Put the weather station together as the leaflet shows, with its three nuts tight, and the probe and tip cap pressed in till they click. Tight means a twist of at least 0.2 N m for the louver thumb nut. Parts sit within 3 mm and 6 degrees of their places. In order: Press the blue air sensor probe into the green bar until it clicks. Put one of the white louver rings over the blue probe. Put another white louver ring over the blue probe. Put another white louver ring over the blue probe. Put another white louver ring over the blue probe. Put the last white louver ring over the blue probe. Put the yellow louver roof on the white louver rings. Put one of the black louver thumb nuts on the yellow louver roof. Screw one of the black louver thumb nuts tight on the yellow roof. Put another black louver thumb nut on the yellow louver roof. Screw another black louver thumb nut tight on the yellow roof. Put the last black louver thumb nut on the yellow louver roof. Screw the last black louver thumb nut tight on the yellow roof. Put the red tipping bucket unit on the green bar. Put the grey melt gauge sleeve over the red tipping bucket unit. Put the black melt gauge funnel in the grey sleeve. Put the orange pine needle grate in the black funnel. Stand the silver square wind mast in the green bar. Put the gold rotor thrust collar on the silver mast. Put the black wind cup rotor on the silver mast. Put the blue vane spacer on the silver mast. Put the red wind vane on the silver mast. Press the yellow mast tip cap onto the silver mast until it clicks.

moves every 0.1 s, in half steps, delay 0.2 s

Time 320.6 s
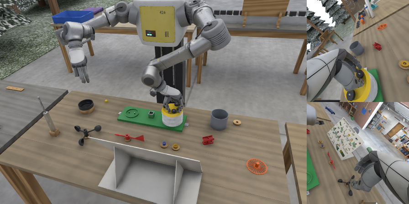C536 R413634486500600500519500402033t515526634i525575635m507575635r489544571e364610583 L520684475500600501400500495033t514475634i527425635m507426634r489457566e567587478

L502500501498472499500t500497499i500502500m500501500e493504502
L502500501498428499500t500496499i500501500
L502500501500398500500t501493499i499503500m500503500r500500499e511512499
L504498501502388501500t500500501i500501500m500501500r500499500
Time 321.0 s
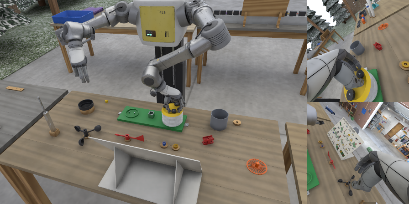C536 R413634486500600500519500402033t515526634i525575635m507575635r489544571e364610583 L520684475500600500401500488033t515473634i526425635m507424635r489457571e566587478

L502498501501386503500t499500500
Re501502496 L503498503499388502500t500502500r500500501e549508505
L504498501500388500500i500503500m500504500
L504498501502386501500i500504500e570498510
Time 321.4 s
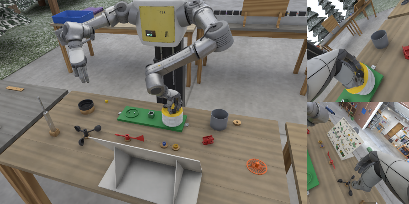C536 R412634486500600500519500402033t515526634i525575635m507575635r489544571e364610583 L520684475500600500437500422028t515471634i526427635m507426635r489456571e572590479

L504498501501414503500i500504500m500504500
L502496501501460503500i500504500m500504500
L501498504501490503500i500504500m500504500
Li500505500m500505500
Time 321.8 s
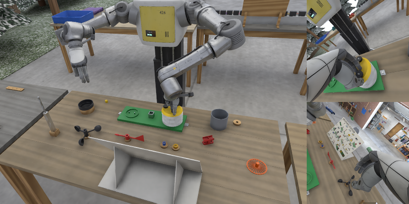C536 R413633486500600500519500402033t515526634i525575635m507575635r489544571e364610583 L520684474501600499507499400025t515472634i526431635m507429635r489457572e585589481

L501500503500528500500i500505500m500505500
L502498501500574500500i500505500m500505500e445510488
L502498501500604500500t501492499i499503499m500503499r500500499e427504487
L500500500500612500500t502478494i498509496m500508496r500500497
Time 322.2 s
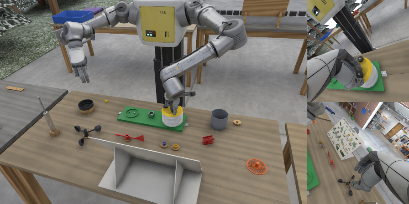C536 R413634486500600500519500402033t515526634i525575635m507575635r489544571e364610583 L520684475500600500505500400021t515472634i526435636m507434635r489457572e585589481

L500498500498612499500t503467488i497515493m499513492e435500494
L504498501499612497500t502477492i497513494m500510494r500500497
L506498500496612499500t502476491i497516494m500509495r500500497e459486495
L507498498498612499500t502474490i497519493m500508496r500500497
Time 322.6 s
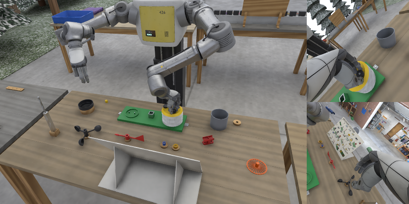C536 R412634486500600501519500402033t515526634i525575635m507575635r489544571e364610583 L519684475499600501433500426015t516468634i526434636m506437634r489457569e572590479

L506496496498584499500t502471488i497522491m500508496r500500497
L504496493498542499500t502471488i497523491m500505497r500499497
Lt502469488i496526490m500506498r500499497
Lt502469487r500499497
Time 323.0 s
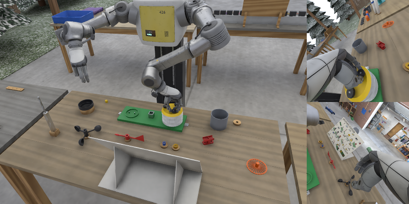C536 R412633486500600500519500402033t515526634i525575635m507575635r489544571e364610583 L520684476500600501400500490012t516466633i526433636m506443632r489456565e566587478

Lt502471489i495521492m500504499
Lt501485496i496511497m500502499r500500499
Lt500500499i498499500m500500499r500500502
Lt500500499i499499500m500499500
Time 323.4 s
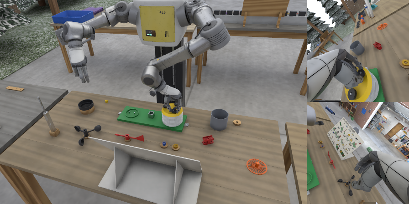C536 R412633486500600500519500402033t515526634i525575635m507575635r489544571e364610583 L520684476500600501400500496011t516466633i529434636m506444632r489455562e566587478

Lt500500499i499499499m500498499
Lt500500499i499499499m500498500
Lt500501500i500499500m500497500
Lt499505501i500494500m501492501r500501501
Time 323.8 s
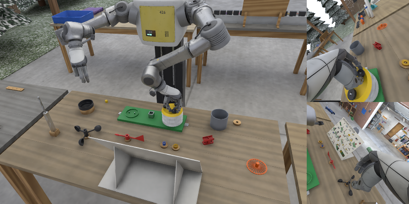C536 R412634486500600500519500402033t515526634i525575635m507575635r489544571e364610583 L520684476500600501400500496015t516468633i528432636m506443632r489455564e566587478

Lt499507501i499492499m501483502r500501504
Li498495500m502480503r500501505
Lt500502501m502483503r500500505
Lt500499500i499501500m500496501
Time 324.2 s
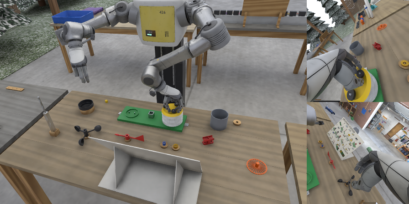C536 R412634486500600500519500402033t515526634i525575635m507575635r489544571e364610583 L520684475500600500400500496030t515474634i527425635m506430633r489456566e566587478

Lm499503500r500500502
L501488503t500499500m499505500
L501472503t500501500i500498500m500501500r500500501
L502464501500498500500
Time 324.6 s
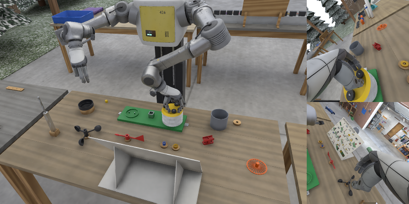C536 R413634486500600500519500402033t515526634i525575635m507575635r489544571e364610583 L520684475500600500400500496033t515474634i526425635m507423635r489456570e566587478

L504466501500494500500
L507470498500486500500
L513472494500476500500
L522480484500468500500
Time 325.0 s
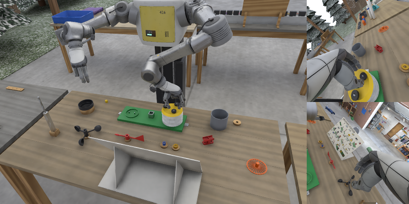C536 R412634486500600500519500402033t515526634i525575635m507575635r489544571e364610583 L520677475500600500400500493035t514475634i526423635m507423635r489456571e568583478

L533492477500464500500
L538502472500462500500e520500502
L538510472500460500500
L536514474500460500500
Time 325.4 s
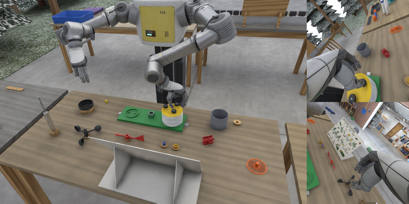C536 R412634486500600500519500402033t515526634i525575635m507575635r489544571e364610583 L525674471500600500405500469035t514475634i526423635m507423635r489456571e572581479

L536518474500460500500
L535520476500460500500
L535518476500460500500
L535518476500460500500
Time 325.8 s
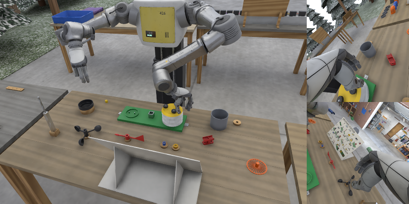C536 R412634486500600500519500402033t515526634i525575635m507575635r489544571e364611583 L532678465500600500418500443035t514475634i526423635m507423635r489456571e577583480

L536520474500462500500
L536520474500462500500e510516501
L533518475498460499500
L535518476498460499500
